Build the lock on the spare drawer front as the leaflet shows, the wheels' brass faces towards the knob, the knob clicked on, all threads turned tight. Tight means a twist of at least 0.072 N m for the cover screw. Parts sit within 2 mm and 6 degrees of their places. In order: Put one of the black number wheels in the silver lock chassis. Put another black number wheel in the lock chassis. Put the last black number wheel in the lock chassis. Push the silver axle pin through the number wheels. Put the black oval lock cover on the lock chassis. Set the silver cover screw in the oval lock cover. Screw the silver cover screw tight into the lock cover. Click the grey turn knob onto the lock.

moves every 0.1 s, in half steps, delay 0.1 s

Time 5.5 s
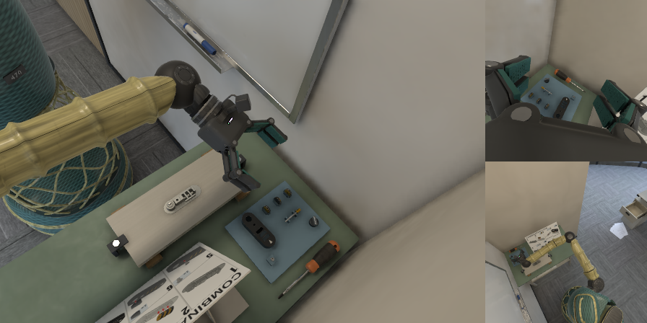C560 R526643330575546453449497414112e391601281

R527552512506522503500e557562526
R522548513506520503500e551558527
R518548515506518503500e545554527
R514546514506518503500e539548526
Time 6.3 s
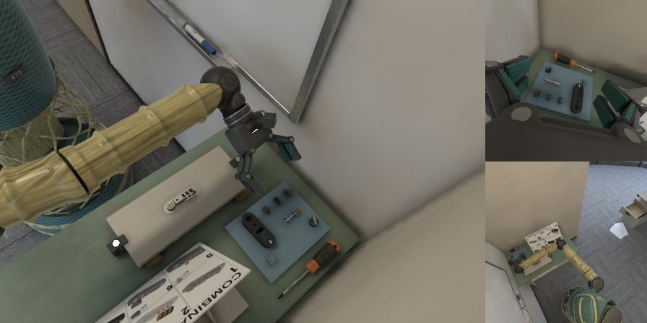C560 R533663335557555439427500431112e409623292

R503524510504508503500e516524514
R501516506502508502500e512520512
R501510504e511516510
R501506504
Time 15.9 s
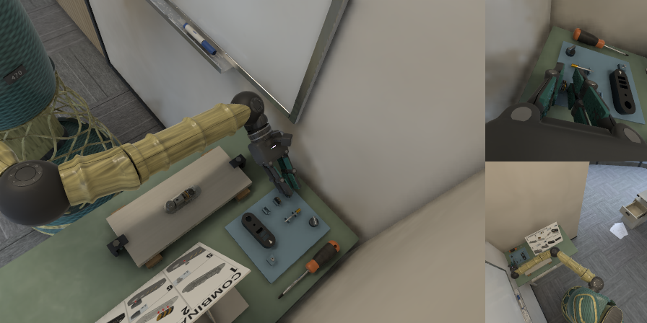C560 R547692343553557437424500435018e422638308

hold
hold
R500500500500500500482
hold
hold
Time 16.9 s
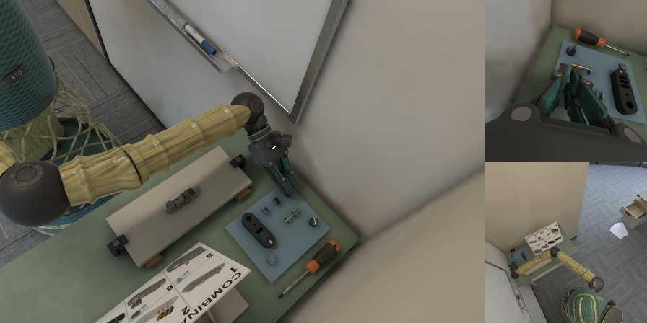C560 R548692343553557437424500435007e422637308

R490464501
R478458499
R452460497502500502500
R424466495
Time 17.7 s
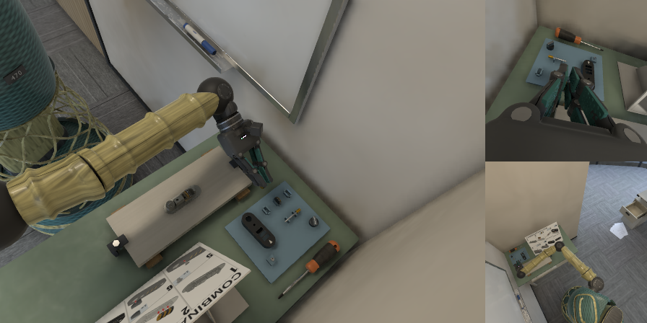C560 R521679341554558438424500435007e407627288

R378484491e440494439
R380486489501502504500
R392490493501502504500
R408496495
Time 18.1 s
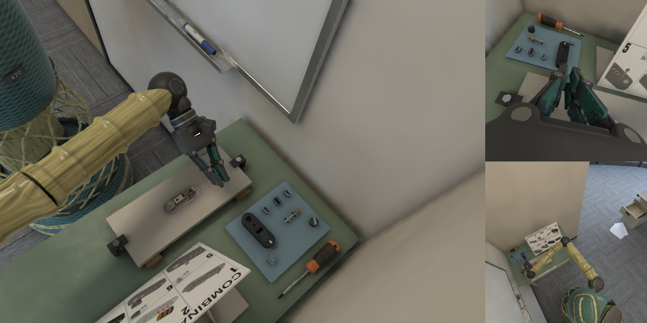C560 R494675339553560440425500434007e393625275

R436508495502502502500
R464518497
R486520500
R496514499
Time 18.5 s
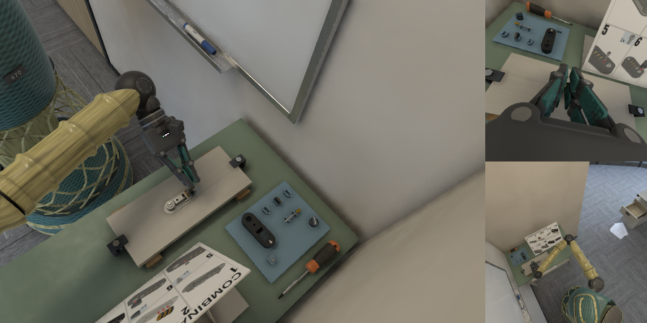C560 R482677338552561440424500435007e389626272

R500506500
R500502500
hold
hold
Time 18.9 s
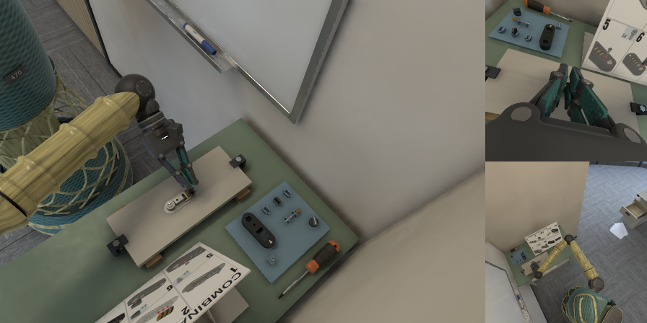C560 R482678337551561440424500435007e389626272

R500500502
R500504502500500502500
R500510500
R502512500
R502510500
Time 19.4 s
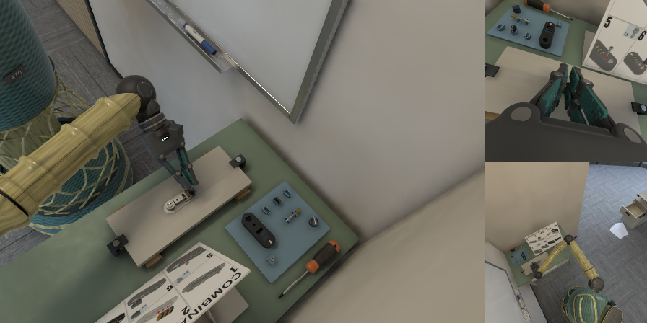C560 R482680338551561439424499435007e390627272

R502510502
R502510502
R500510502
R500510500
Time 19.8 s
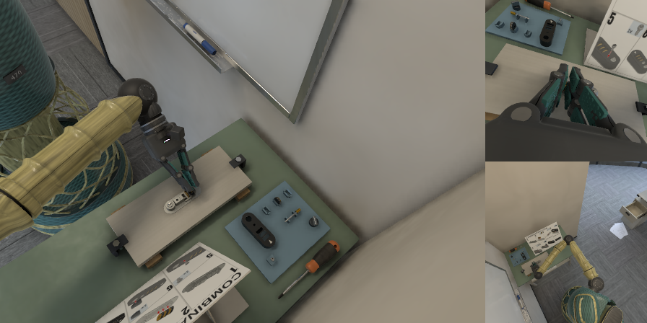C560 R482682338551561440424499435007e390628272

R500508500
hold
R500498500
hold
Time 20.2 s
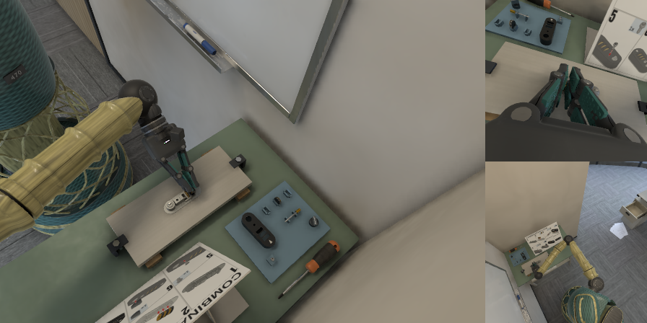C560 R482683338551561440424499435007e390628272

hold
hold
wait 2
R500500500500500500510
R500500500500500500507
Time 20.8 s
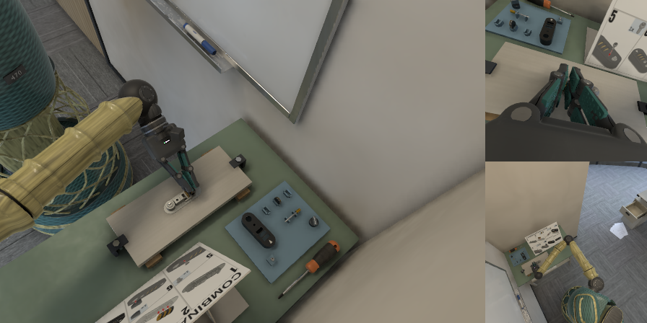C560 R482683338551561440424499435007e390628272

hold
hold
R500496500
R500486502
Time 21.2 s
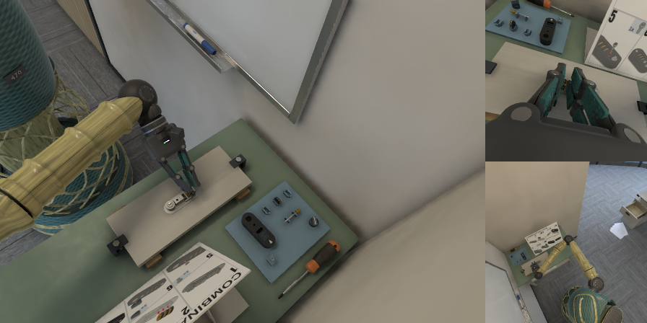C560 R482683338551561440424499435014e390628272

R508476501
R524468501
R551472499500500500511
R581486497498500500500
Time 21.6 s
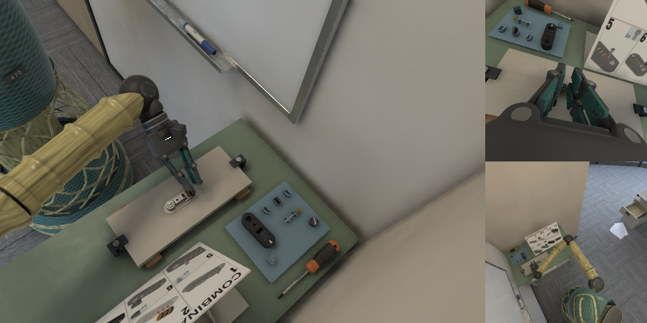C560 R486677338551561440424499435014e392625274

R606502497498500498516
R618512497498498498500
R624514498496498497500
R624514498
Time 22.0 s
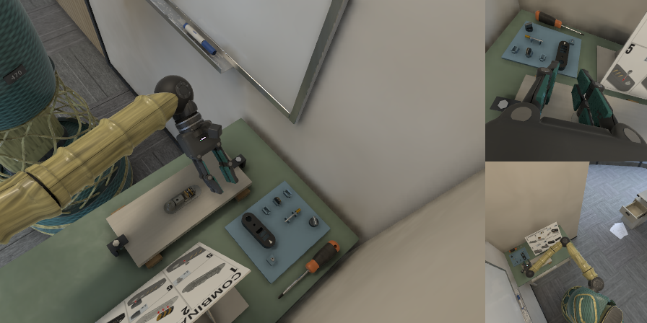C560 R510678337551560439424499435035e404626285

R619516499497498495500
R607518497
R583522498499498496500
R553526499e524530528
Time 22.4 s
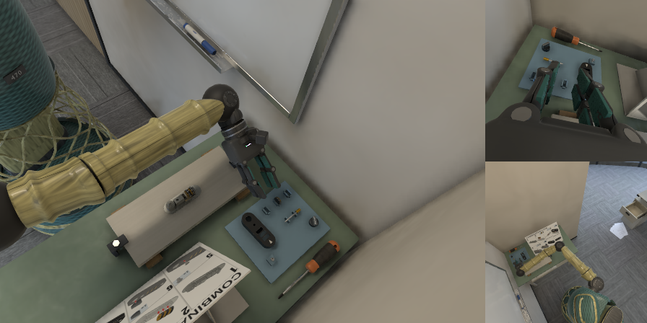C560 R535682336551559437423499436035e415630298

R526524502
R508520499
R502510500
R500504502
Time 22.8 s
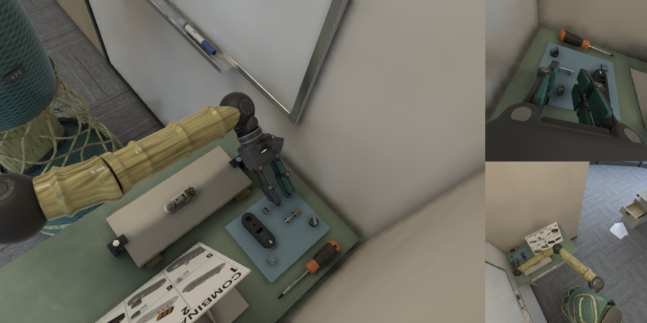C560 R540687336552558438424499435035e416634299

hold
hold
hold
R498504500498500500491
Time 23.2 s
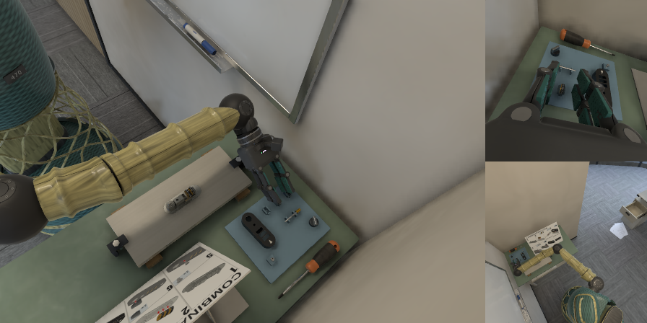C560 R540687336553558438424500435035e416634299

R498510500498500500484
R500516500
R500520500
R500518502
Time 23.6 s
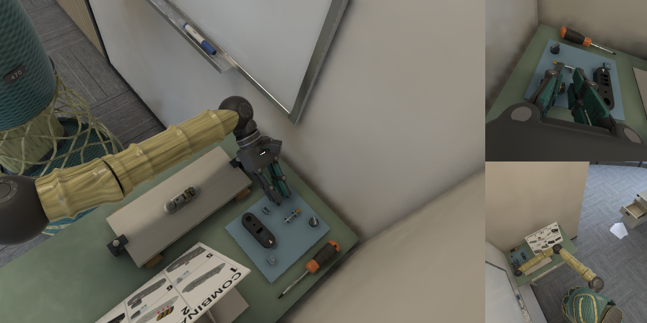C560 R540690336553557437424499435018e416636300

R500512502
R500506500
hold
hold
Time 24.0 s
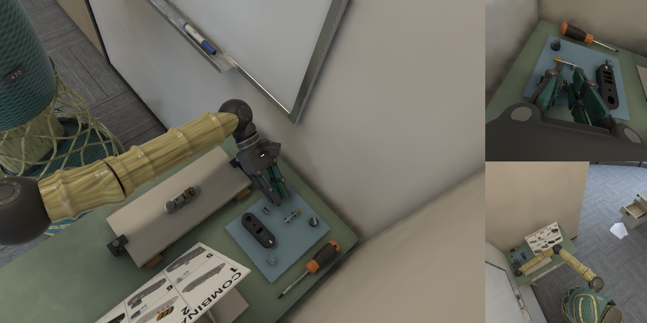C560 R540692336553557437424499435019e417637300

R500498502500500500482
hold
hold
hold
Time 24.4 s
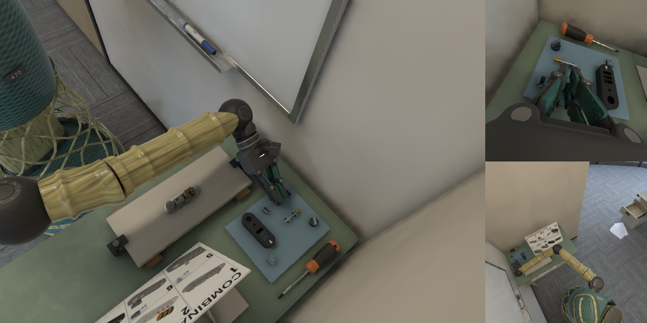C560 R540692336553557437424499435007e417637300

hold
R500500500
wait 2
R500490500
R498478500
R492462501497494504500
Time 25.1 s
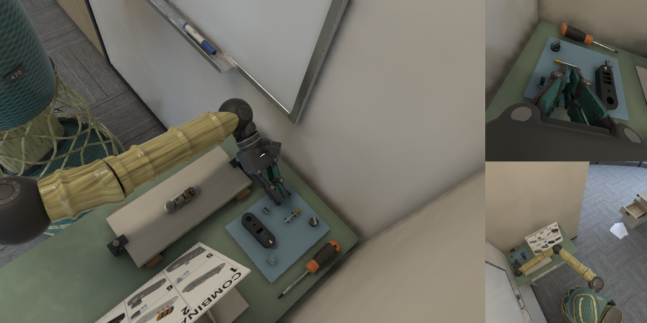C560 R540690336553557437424499435007e416635300

R486456502490484511500
R472462500483468522500
R456476500475452533500
R445484500468440540500
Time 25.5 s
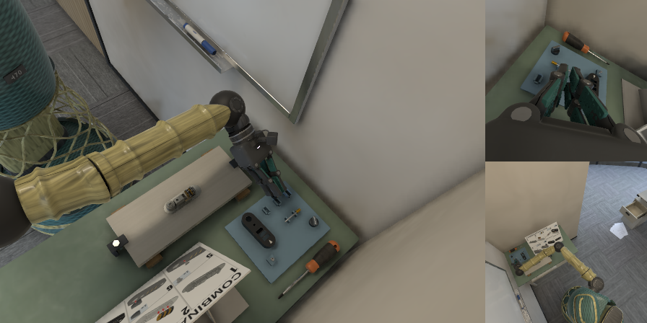C560 R533682337558558443443479421007e410625293

R439490501465434544500
R437492503465432546500
R437492503465432548500
R437492501463432547500
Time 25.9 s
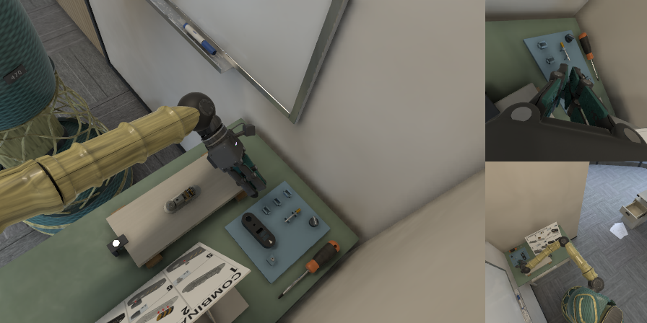C560 R520680337564564458500445416007e398611283

R435492503463430547500e443442472
R435494503465430548500
R435494501465432548500
R437492501463432547500
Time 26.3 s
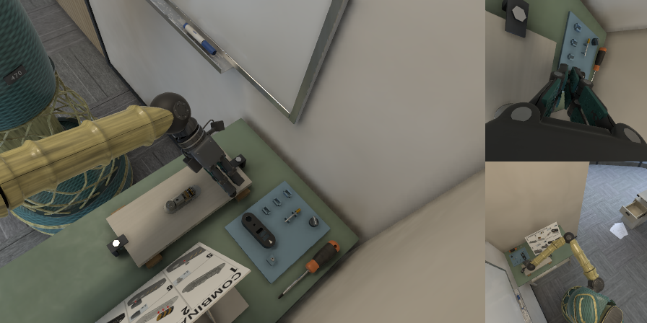C560 R505679337559575470558435450007e387598279

R437492503463432545500e464448497
R435492501463432547500e470456500
R433494501463432547500
R435494501463432547500
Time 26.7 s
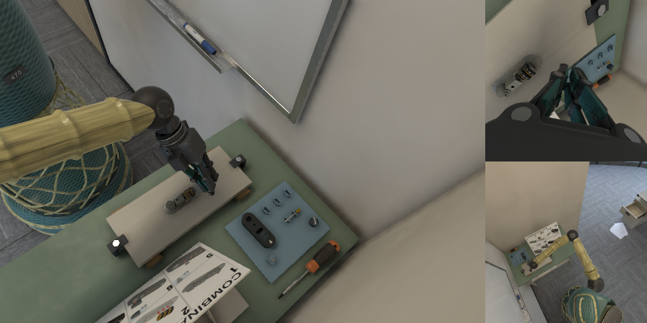C560 R491677337545585474589455506007e379587279

R437494503463432547500
R441496502465438544500
R447504501470444538500
R464514501478460527500e505492509
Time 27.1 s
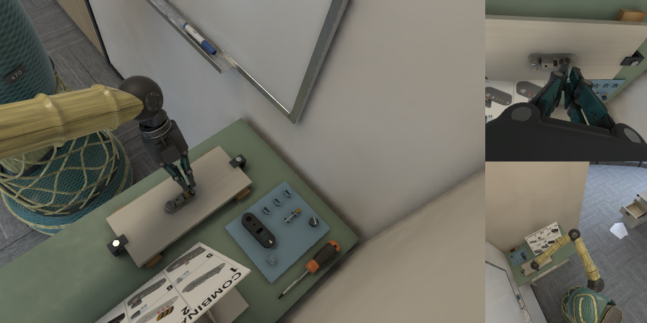C560 R478677338531590470582491557007e377579281

R480522501486478516500e511504506
R492522501493490509500
R498516500
hold
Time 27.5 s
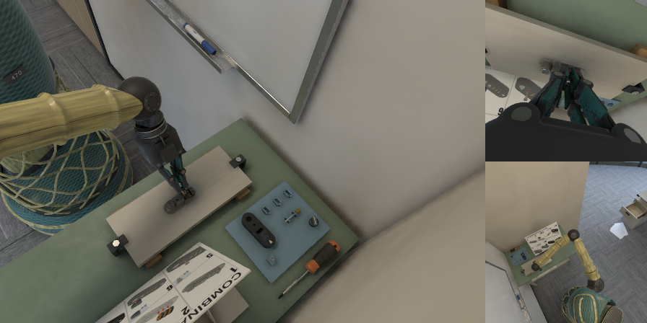C560 R475681338527590467576501565007e379580282

hold
R500500502
hold
hold
hold
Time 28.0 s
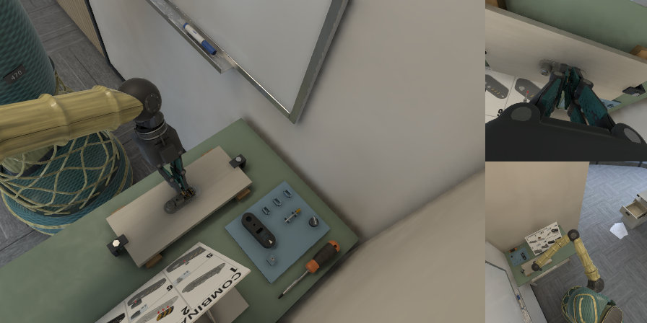C560 R475681338527590467576501565007e379581282

R500502500
R500506500502500500500
R500510500
R500512498
R500512500
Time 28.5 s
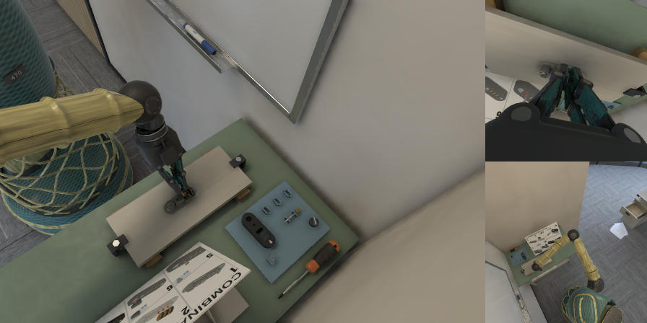C560 R475683337527591468576500565007e379582282

R498510500
R498510500
R498510500
R500510500
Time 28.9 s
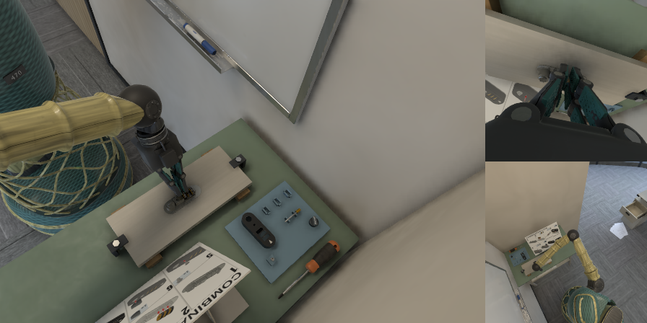C560 R475686337527591468576500565007e380583282

R500500500
hold
hold
hold
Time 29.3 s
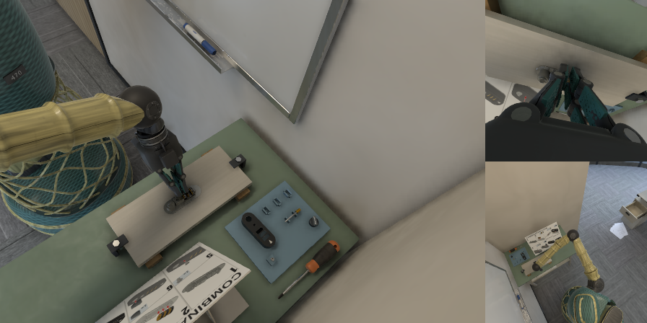C560 R475686337527591468576500565007e380583282

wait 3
R502500500500502502500
R500502500
R498502500500500500500
hold
R500500500
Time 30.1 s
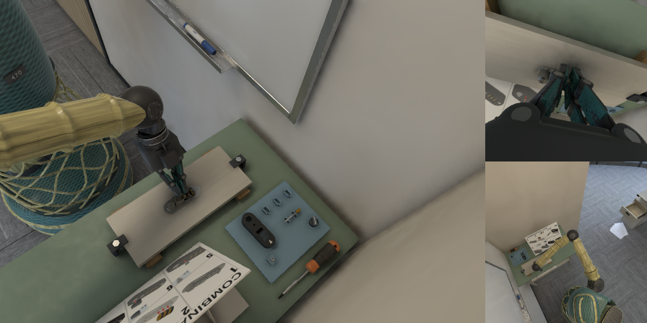C560 R475686337527591468576500565007e380583282

hold
hold
R500502500
R500504502
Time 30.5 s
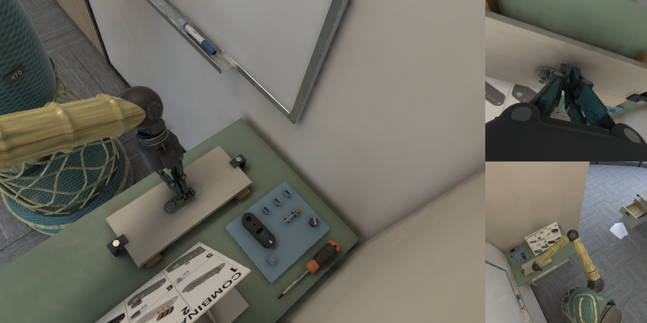C560 R475686337527591468576501565007e380583282

R500504502
R500502500500500502500
R500502500
hold
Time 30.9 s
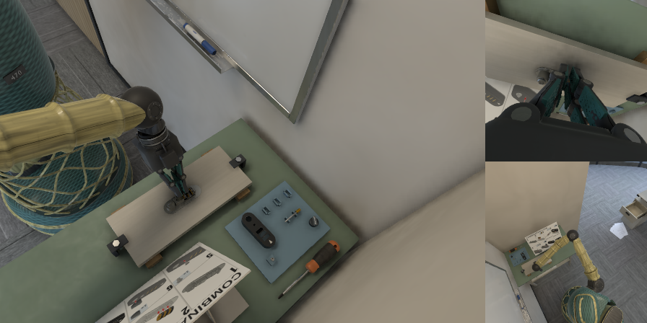C560 R475687337526591468576501565007e380583282

R500500500
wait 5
R500500500500500500510
R500500500500500500507
hold
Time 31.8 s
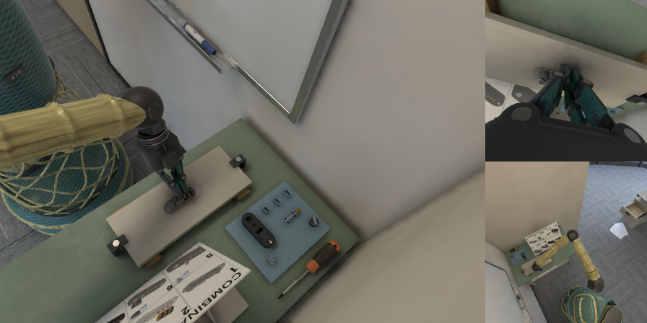C560 R475687337526591468576501565012e380583282

hold
R500496500
R500486500
R506470501502502498500
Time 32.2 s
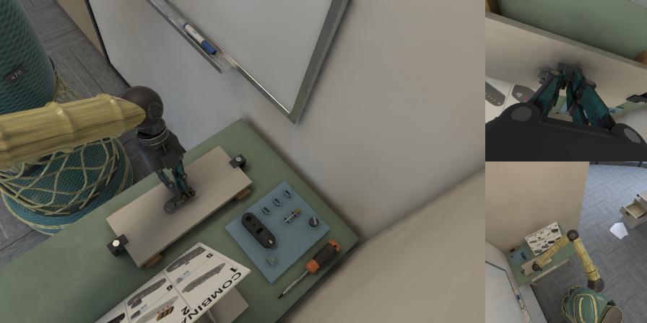C560 R475686337526591468576501565014e380582282

R514456500506508499500
R535460497514518500506
R564476493525532497500
R586492492533542497508
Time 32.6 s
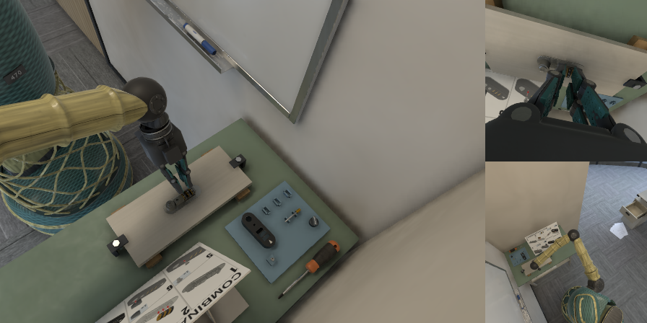C560 R480678337524593473582496556020e380583282

R598502492539548495500
R602508490541552494504
R605508489543552494500
R607508489543552494503
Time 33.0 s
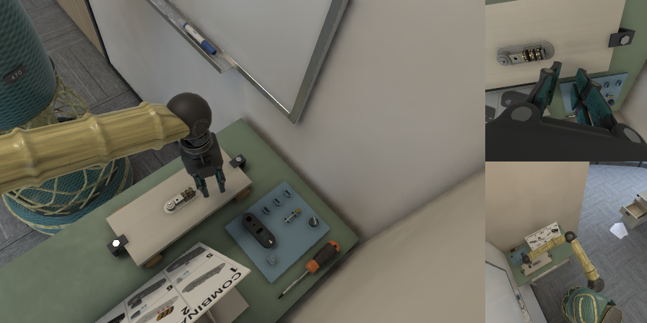C560 R502678335519598493597482518029e390595283

R606508491541554494500
R606508491541554494500
R606508491542552492500
R607508489542552492500
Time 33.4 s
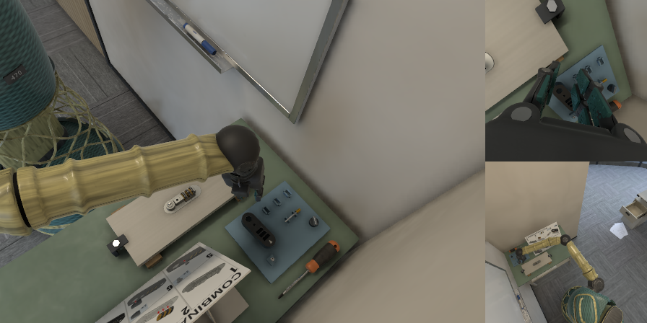C560 R526680333523596516594482472032e401609287

R607508489541554494500
R602510490539552494500
R592514491535546493500
R572520494527536494500
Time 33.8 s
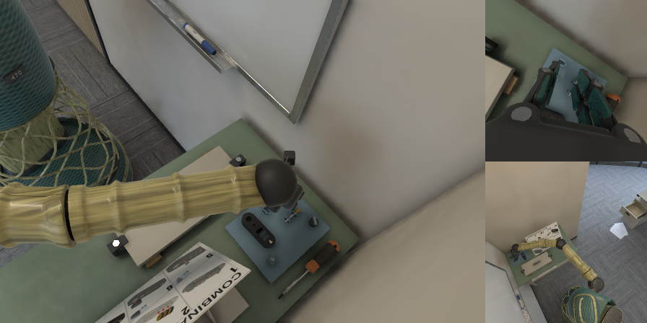C560 R549682331536587533575494435032e411623294

R545528496517522494500
R520528499509512495500
R506520501
R500512500
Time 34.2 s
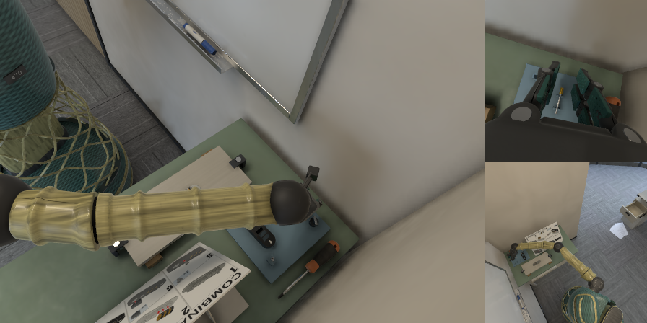C560 R557687330543582537565501424032e414630297

hold
hold
hold
R500504502498500500490
R500510500498498500484
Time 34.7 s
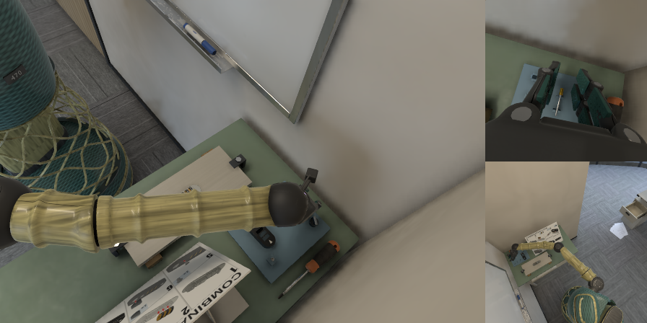C560 R557688330543582537565500424032e414630296

R500516500
R500520500
R500518500
R500512500
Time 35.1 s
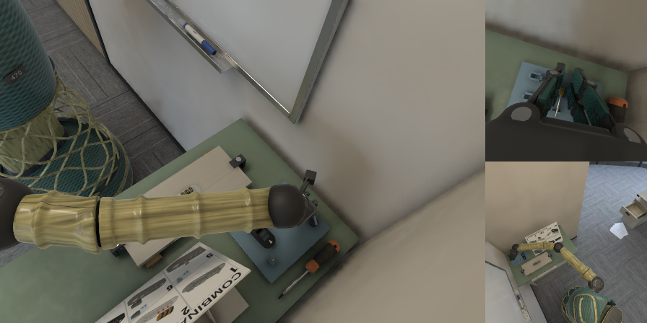C560 R558692330543582537565500424016e414632296

hold
hold
R498500502500500500484
hold
